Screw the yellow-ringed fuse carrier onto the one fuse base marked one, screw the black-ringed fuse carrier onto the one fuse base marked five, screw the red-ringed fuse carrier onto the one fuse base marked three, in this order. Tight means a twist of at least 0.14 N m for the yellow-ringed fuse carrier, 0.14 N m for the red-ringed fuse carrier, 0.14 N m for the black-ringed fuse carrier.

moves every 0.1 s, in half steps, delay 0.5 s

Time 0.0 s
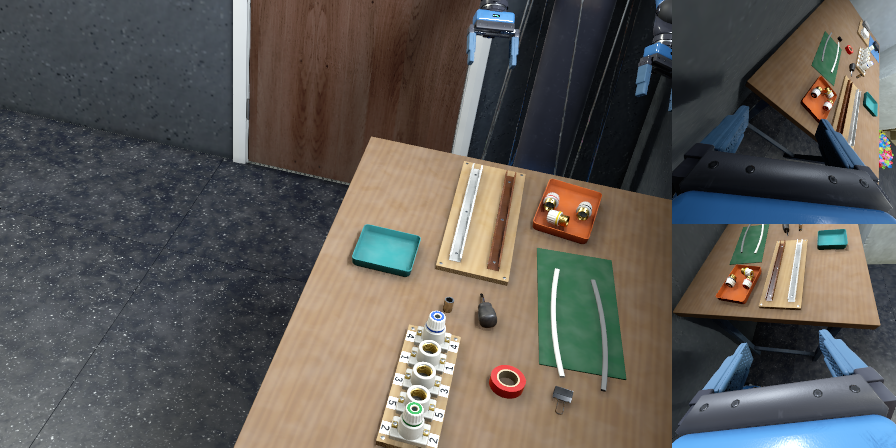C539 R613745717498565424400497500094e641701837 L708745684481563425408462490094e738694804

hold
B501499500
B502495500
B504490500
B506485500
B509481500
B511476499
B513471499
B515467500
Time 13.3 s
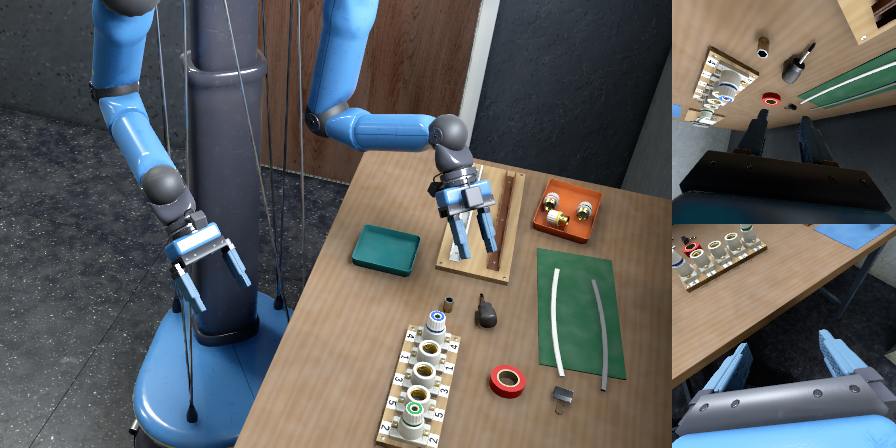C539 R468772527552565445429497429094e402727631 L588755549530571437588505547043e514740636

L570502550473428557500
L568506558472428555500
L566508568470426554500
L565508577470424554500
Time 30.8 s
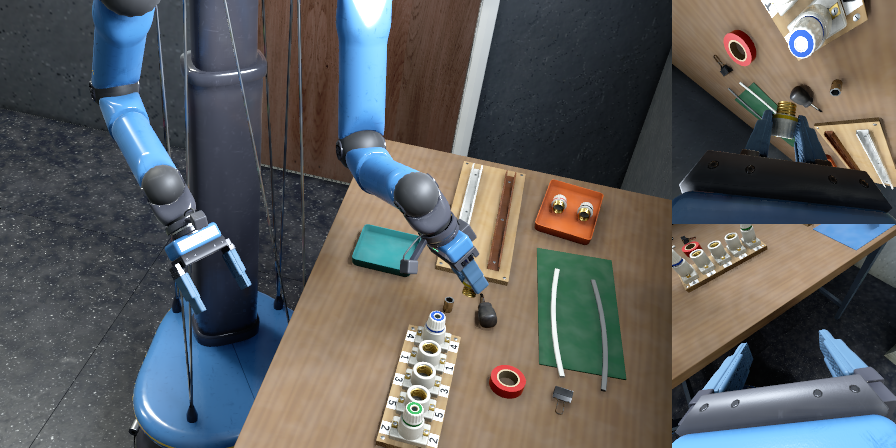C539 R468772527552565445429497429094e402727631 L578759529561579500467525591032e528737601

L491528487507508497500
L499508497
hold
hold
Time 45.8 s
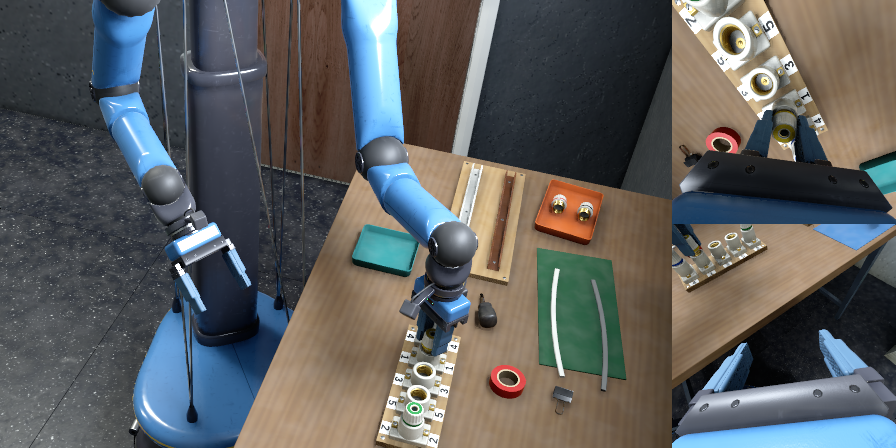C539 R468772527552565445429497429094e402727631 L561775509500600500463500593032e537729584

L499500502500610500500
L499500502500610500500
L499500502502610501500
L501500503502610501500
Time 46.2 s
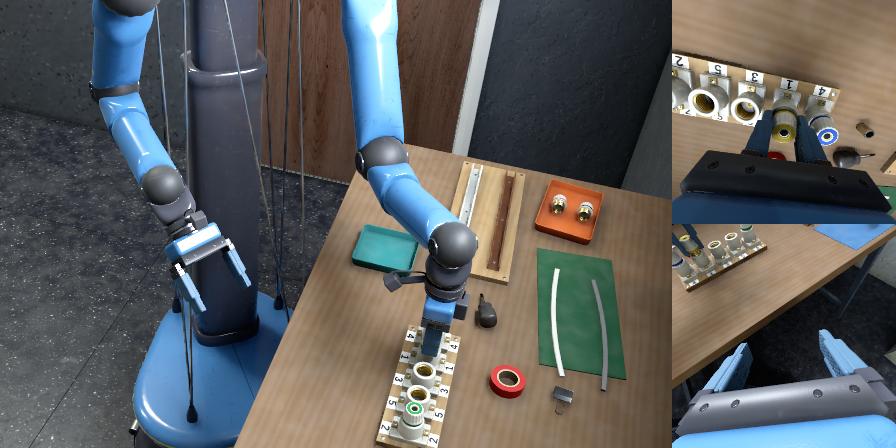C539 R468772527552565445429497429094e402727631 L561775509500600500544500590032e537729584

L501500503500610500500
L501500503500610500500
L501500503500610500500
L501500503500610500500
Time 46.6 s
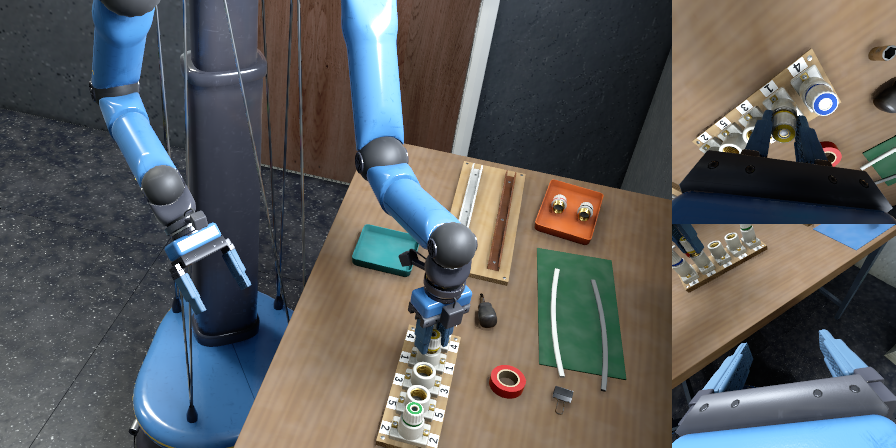C539 R468772527552565445429497429094e402727631 L561775508500600500596500528032e537729583

L502500501502610501500
L502500501502610501500
L502500501500610500500
L502500501500610500500
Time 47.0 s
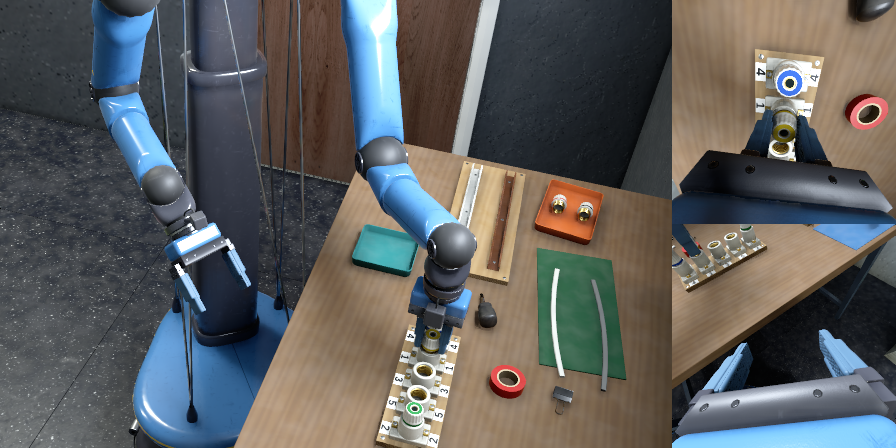C539 R468772527552565445429497429094e402727631 L561775508500600500585500447032e537729584

L502500501500610500500
L502500501500610500500
L502500501500610500500
L502500501500602500500
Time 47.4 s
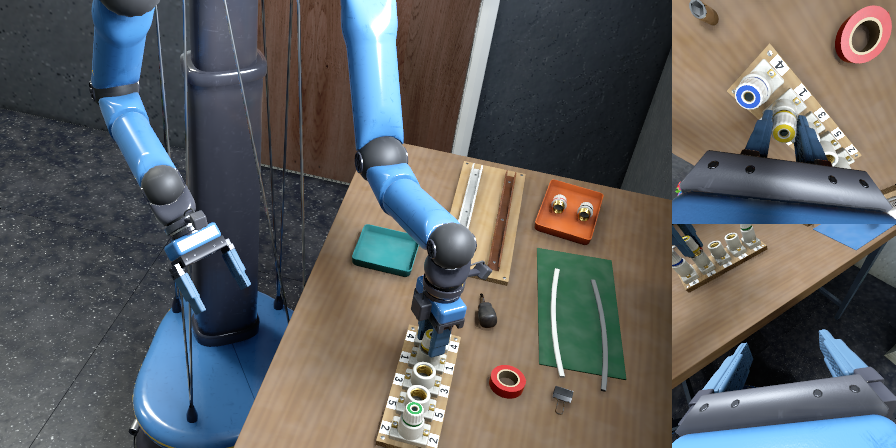C539 R468772527552565445429497429094e402727631 L561775509500600500517500402032e537729584

L502500501500564500500
hold
hold
hold
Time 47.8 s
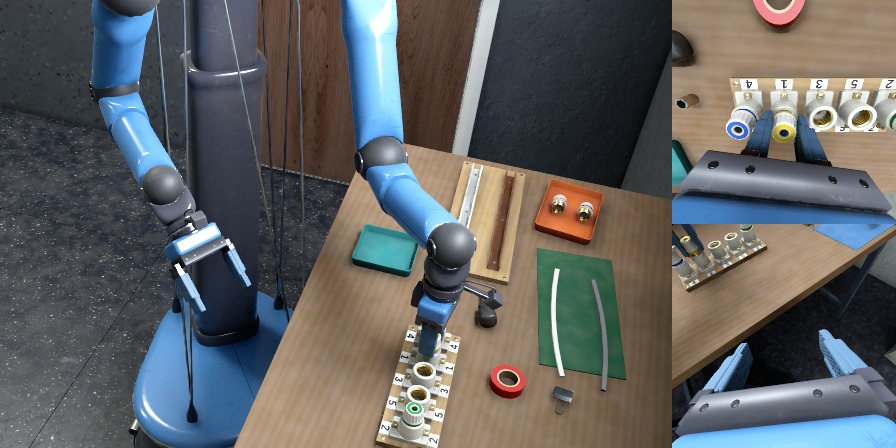C539 R468772527552565445429497429094e402727631 L561775509500600500438500421032e537729584

L502500501500500500510
L502500501500500500507
hold
hold
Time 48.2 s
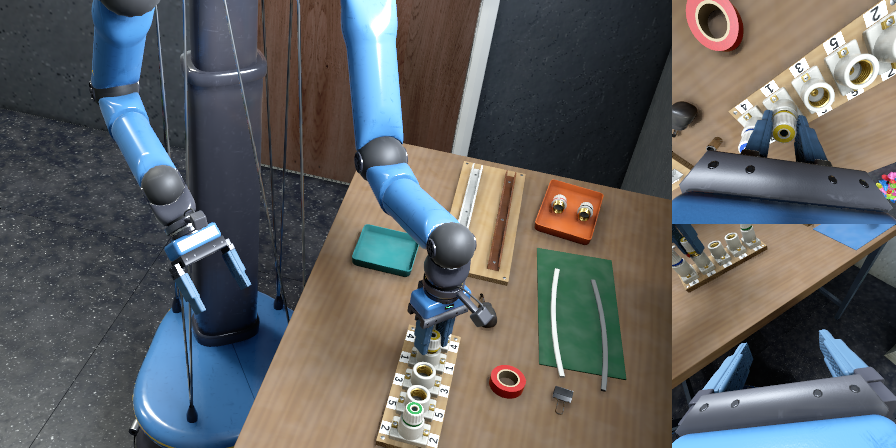C539 R468772527552565445429497429094e402727631 L561775509500600500413500451032e537729584

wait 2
L498498499500474500500
L498498499500430500500
L500500500500400500500
L500500500500392500500
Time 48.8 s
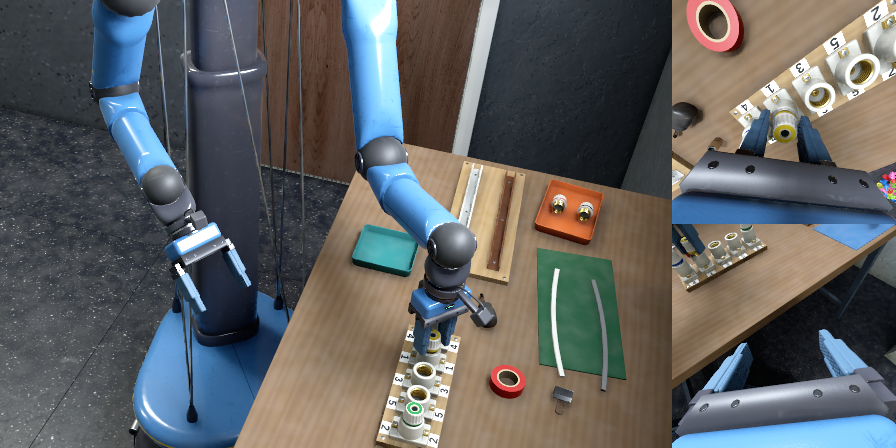C539 R468772527552565445429497429094e402727631 L561775509500600500413500451039e537729584

L500500500500390500500
L500500500500390500500
L500498500500390500500
L500498500500390500500
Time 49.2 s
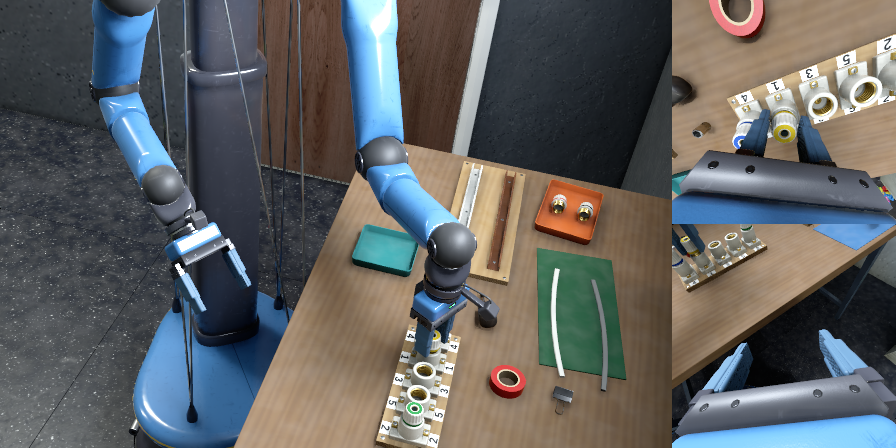C539 R468772527552565445429497429094e402727631 L561775509500600500443500418039e537729584

L500500500500390500500
L500500500500390500500
L500500500500390500500
L499498502500390500500
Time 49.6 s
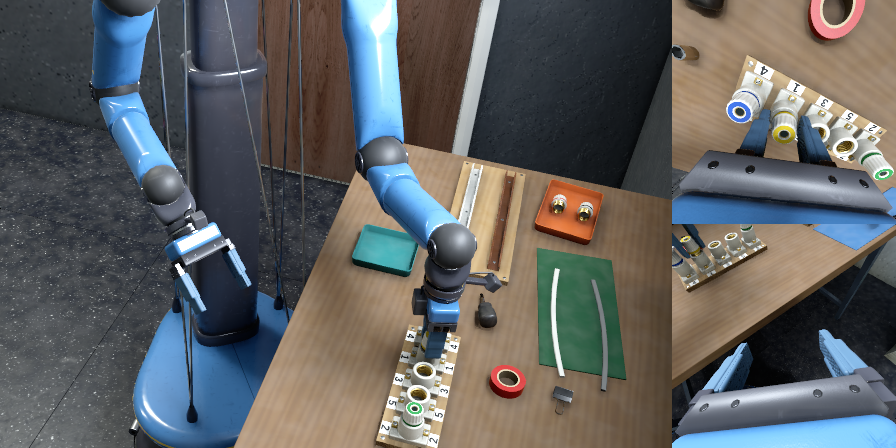C539 R468772527552565445429497429094e402727631 L561775509500600500523500403039e537729584

L499498502500390500500
L500500500500392500500
L500500500502392501500
L500500500500390500500
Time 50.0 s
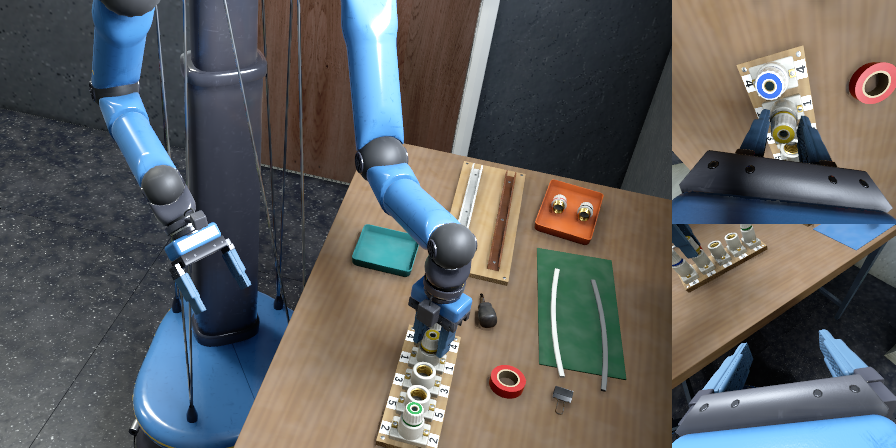C539 R468772527552565445429497429094e402727631 L561775509500600500588500452039e537729584

L500500500500390500500
L500500500500390500500
L500498500500390500500
L500498500500390500500
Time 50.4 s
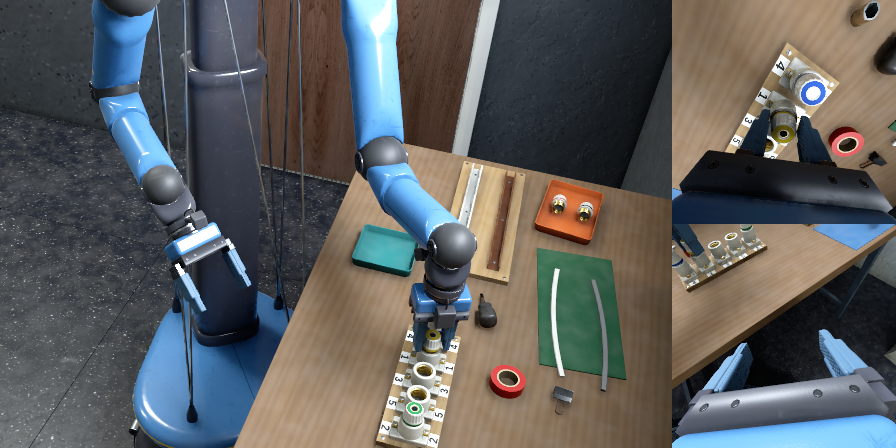C539 R468772527552565445429497429094e402727631 L561775509500600501594500533039e537729584

L500500500500390500500
L500500500500390500500
L500500500500390500500
L500500500500390500500
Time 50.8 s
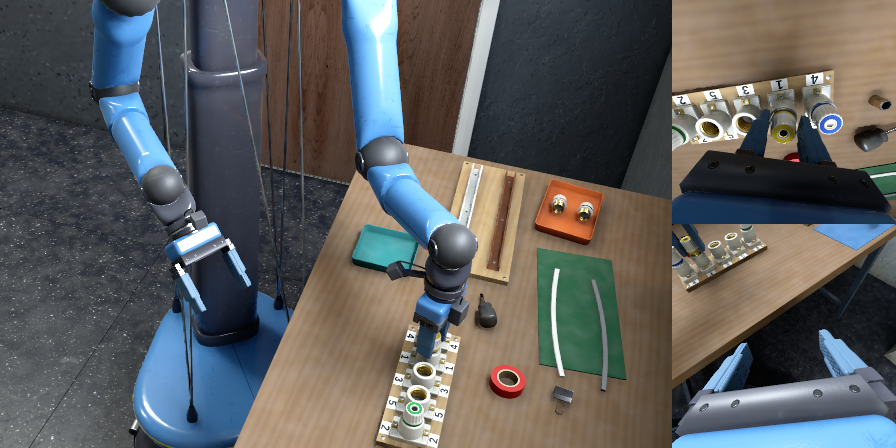C539 R468772527552565445429497429094e402727631 L561775509500600500539500592039e537729584

L500500500500390500500
L500500500501390498500
L500498500501390498500
L500498500498390499500
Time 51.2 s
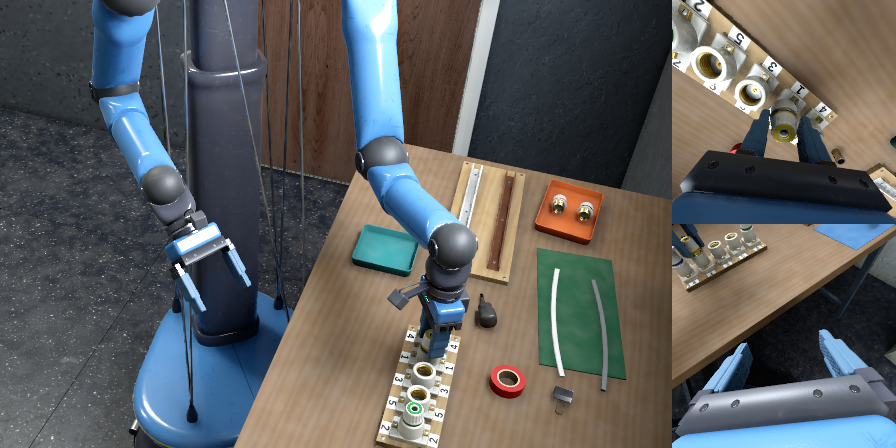C539 R468772527552565445429497429094e402727631 L561775509499600500457500590039e537729584

L500500500498416499500
L499500502500460500500
hold
hold
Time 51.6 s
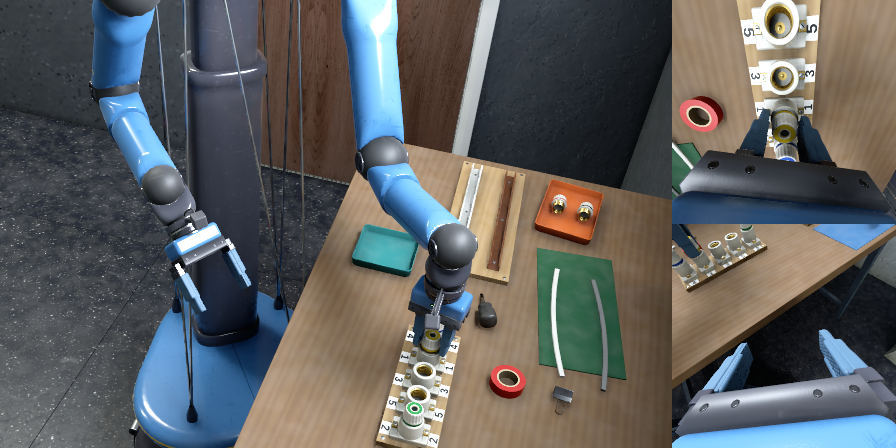C539 R468772527552565445429497429094e402727631 L561775509500600500404500529039e537729584

hold
L500500500500500500460
hold
hold
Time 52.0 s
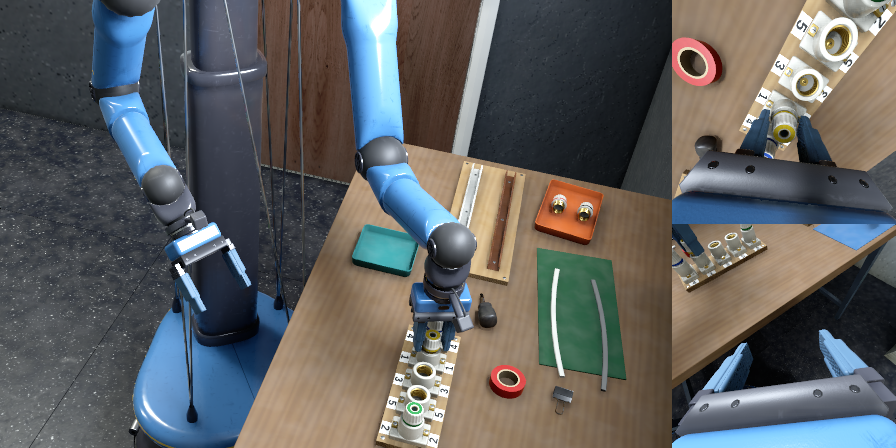C539 R468772527552565445429497429094e402727631 L561775509500600500400500490039e537729584

hold
hold
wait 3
L500500500500526500500
L500500500500570500500
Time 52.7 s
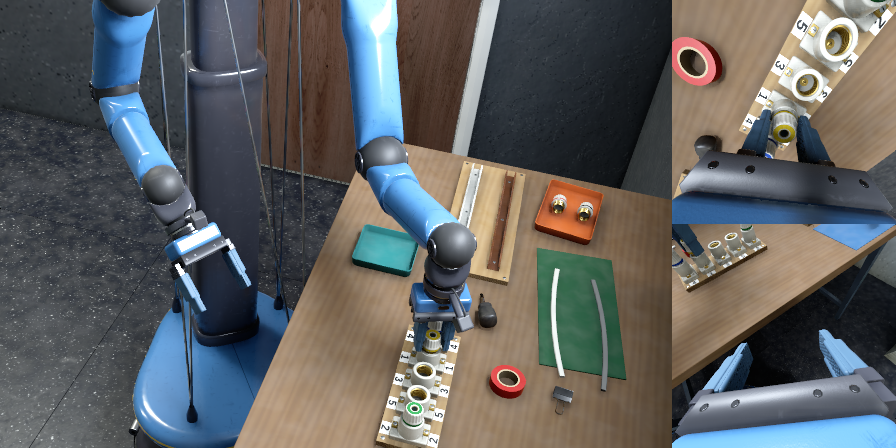C539 R468772527552565445429497429094e402727631 L561775509500600500400500490033e537729584

L500500500500600500500
L500500500500608500500
L500500500500610500500
L500500500500610500500
L500500500500610500500
